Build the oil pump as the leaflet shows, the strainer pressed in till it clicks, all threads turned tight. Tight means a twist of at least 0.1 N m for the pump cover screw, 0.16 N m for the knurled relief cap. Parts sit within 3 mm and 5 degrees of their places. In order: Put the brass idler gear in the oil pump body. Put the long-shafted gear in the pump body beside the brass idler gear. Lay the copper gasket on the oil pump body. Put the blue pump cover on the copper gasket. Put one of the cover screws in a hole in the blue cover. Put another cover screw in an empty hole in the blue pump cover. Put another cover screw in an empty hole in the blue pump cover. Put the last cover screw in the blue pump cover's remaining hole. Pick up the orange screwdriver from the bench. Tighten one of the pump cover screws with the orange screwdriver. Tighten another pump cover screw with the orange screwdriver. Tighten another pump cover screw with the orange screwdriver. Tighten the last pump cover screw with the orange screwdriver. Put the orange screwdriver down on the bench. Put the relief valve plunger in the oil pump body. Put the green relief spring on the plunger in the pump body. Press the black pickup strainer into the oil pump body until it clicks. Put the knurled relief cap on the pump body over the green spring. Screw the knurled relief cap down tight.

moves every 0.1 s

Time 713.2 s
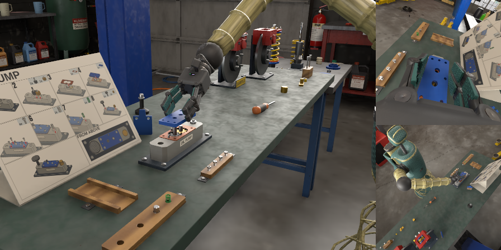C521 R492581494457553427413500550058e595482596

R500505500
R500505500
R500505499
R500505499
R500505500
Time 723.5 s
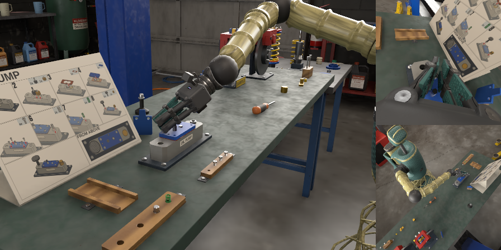C521 R482587487426555462454499589010e583518607

hold
R500499500
hold
hold
hold
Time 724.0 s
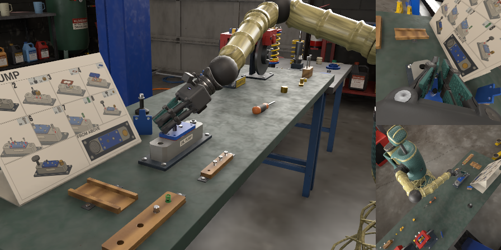C521 R482587487426555462454499589010e583518607

hold
hold
R500501499500500500510
R501501499500500500509
hold
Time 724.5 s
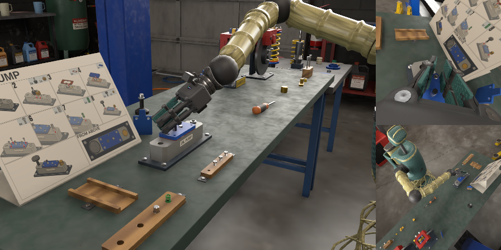C521 R482587487426555462454499589019e583518607

hold
hold
hold
R500491500
R501482499
R507477498
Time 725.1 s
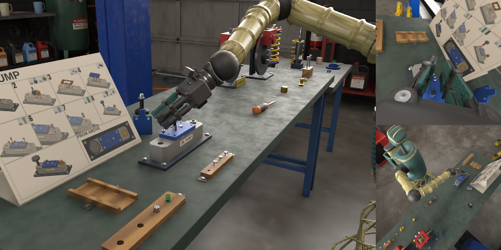C521 R482584487426555462454499589019e584515607

R514479497500500500504
R521485497500502500500
R527493495500503499500
R535503493500505499500
R541511492500507499500
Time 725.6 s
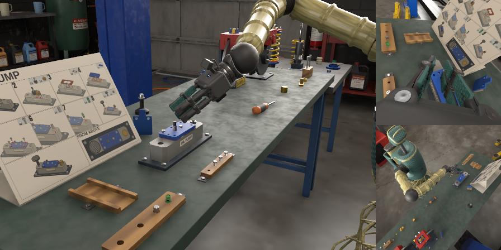C521 R497579484424555466460500591023e588511609

R545515492500507499500
R546516491500507499500
R546516491500507499500
R543516492501507499500
R537519493501506499500
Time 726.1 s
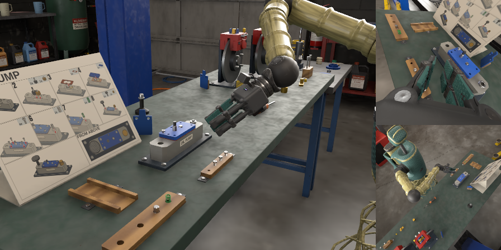C521 R521587481421556476471500596023e584515608

R529521494
R520520496500502499500
R513517498
R507510498
hold
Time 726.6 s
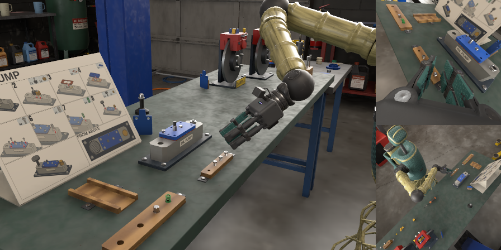C521 R529595479421557478474501597023e580521605

hold
hold
R496506499
R492511498
R491513497
R493511498
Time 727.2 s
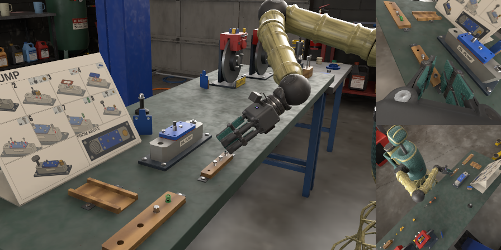C521 R527598479421557478474501597023e578524604

R496506499
hold
hold
R501500499500500500477
hold
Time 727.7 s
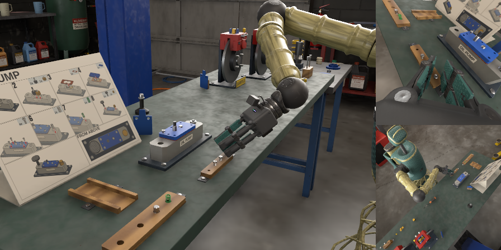C521 R525600478421557478474501597023e578525603

R500500500
hold
hold
hold
R500496500
R500492500
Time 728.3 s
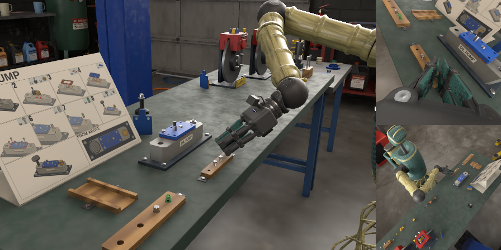C521 R525600478421557478474501597010e578525603

R500491499
R499489500
R494483505
R489477510
R481474517500501500500
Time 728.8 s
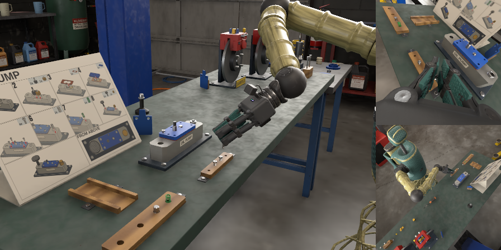C521 R523592480421557478474501597010e581519606

R474474523500502500500
R468478529500504500500
R465484533500505500500
R462489535500506500500
R463491534500506500500
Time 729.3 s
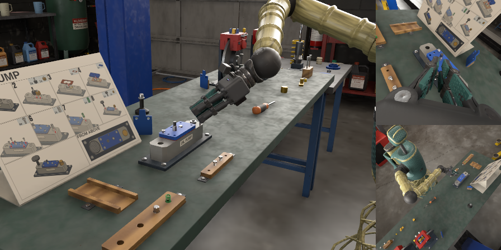C521 R506582496420558484481501598010e590513613

R469494529501505501500
R477498522501504501500
R484504515500503500500
R489509510
R494507505
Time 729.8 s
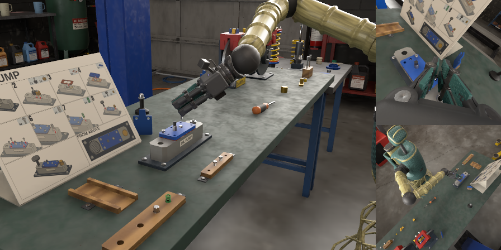C521 R494581506419558489487500599010e592514616

R499503502
R501500500
hold
hold
R500502500
R501503500
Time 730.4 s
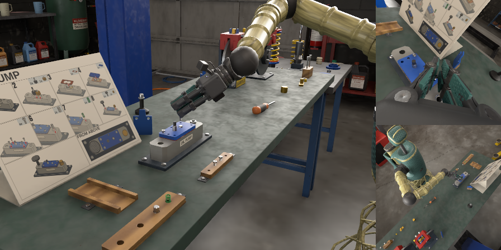C521 R493583507419557490487500599010e592515616

R501503500500500501500
R500503499
R500503499
R500503500
R500503500
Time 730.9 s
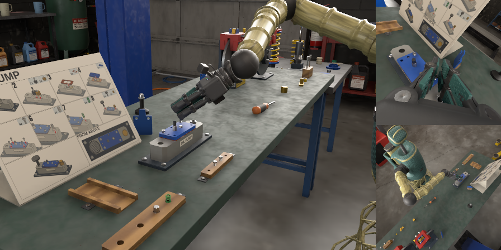C521 R494585507418557490487500599010e592516616

R500503500
R500503500
R500503500
R500503500
R500503499
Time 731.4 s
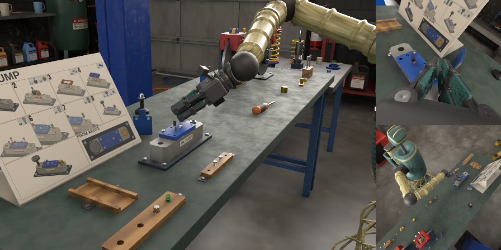C521 R494587507418557490487500599010e591517616

R500502499
R500502500
hold
hold
R500500499
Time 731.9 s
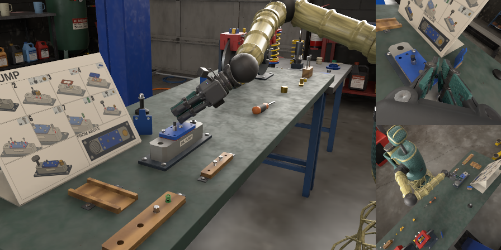C521 R493587507418557489487500599010e591518616

hold
R500500499500500500510
R500500499500500500509
hold
hold
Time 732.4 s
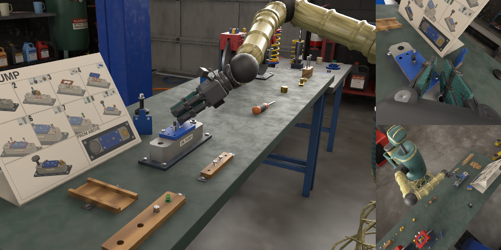C521 R493588507418557490487500599019e591518616

hold
hold
R501491500
R501483499500500500504
R503481495
R506486490500499500500
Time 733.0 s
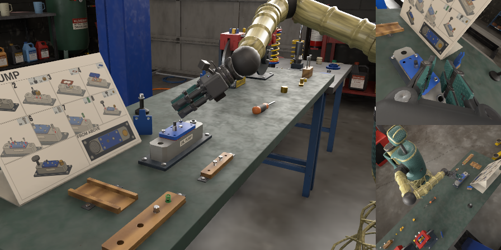C521 R495582506418557489487500599023e592514616

R510494483500497500500
R514501476500495500500
R520507467500493500500
R524511461500491500500
R526513459500491501500
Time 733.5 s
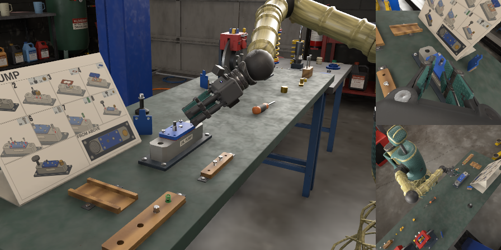C521 R503583492420557481477500597023e588514611

R526514458500490501500
R526514458499490500500
R526513459499491500500
R522512466500492500500
R517512472500494500500
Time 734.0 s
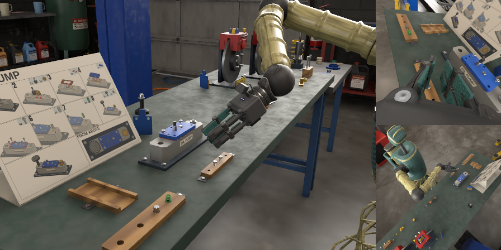C521 R518591470424556467461500592023e579519602

R512512481500496500500
R508512488
R504508494
hold
hold
hold
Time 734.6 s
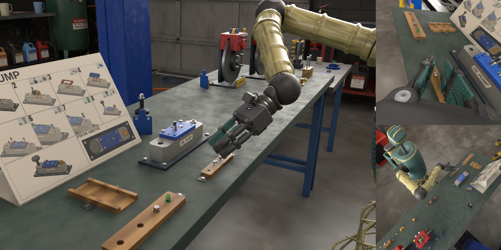C521 R521595465425556466459500591023e575523598

hold
R496505498
R493511496
R492513496
R493510497
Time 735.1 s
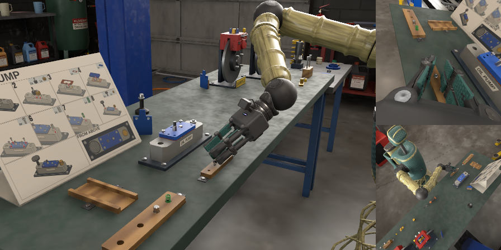C521 R518599464425556466459500591023e573526597

R496505498
hold
R500500500
R500500500500499500477
hold
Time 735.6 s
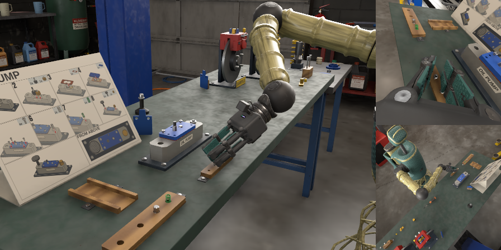C521 R517600464425556465458500591020e573527596

hold
hold
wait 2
R500496500
R500493500
R501491500
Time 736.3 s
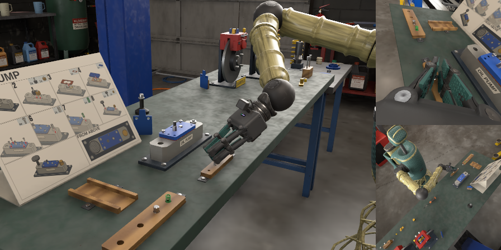C521 R517599464425556465458500591010e573526596

R499490500
R493486504499502500500
R486481510499503500500
R476478518500507500500
R467477524500511500500
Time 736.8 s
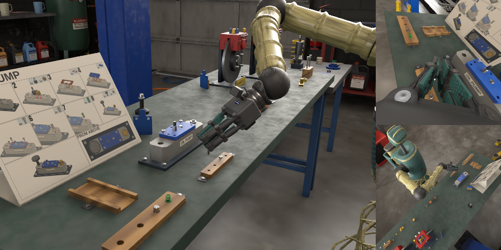C521 R511590468423556469463501593010e576520598

R462477526500512500500
R462477526500512500500
R469482522501511500500
R476489517501509501500
R483500512500505501500
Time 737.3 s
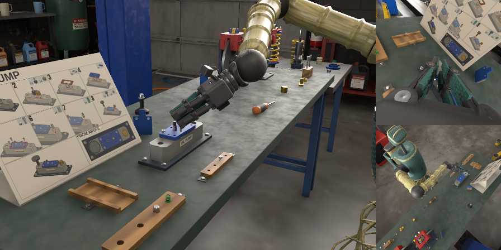C521 R494581479419556483481501598010e578513598

R488508509500502500500
R494507505500501500500
R498502501
hold
hold
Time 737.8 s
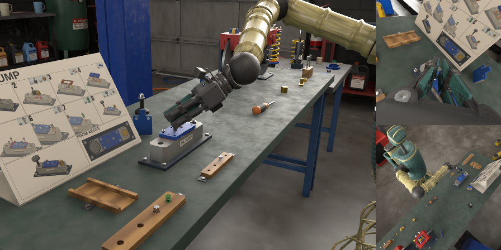C521 R490582483418556486484501599010e578515598

hold
R500501499
R500503499
R500504499
R500504500
R500503500
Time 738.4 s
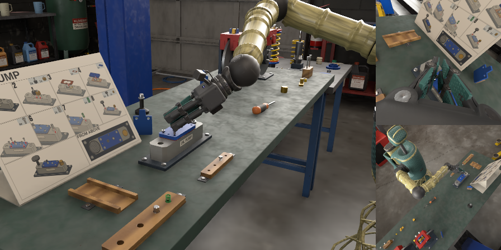C521 R490584482418556486484501599010e577516598

R500503500
R500503499
R500503499
R500503500
R500503500
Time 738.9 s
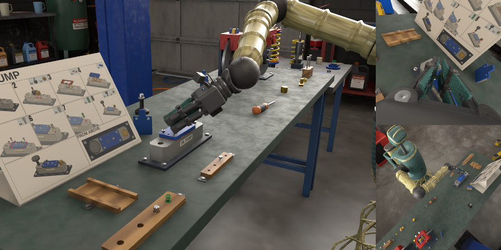C521 R490585482418556486484501599010e577517598

R500503500
R501503500
R501503500
R500502500
hold
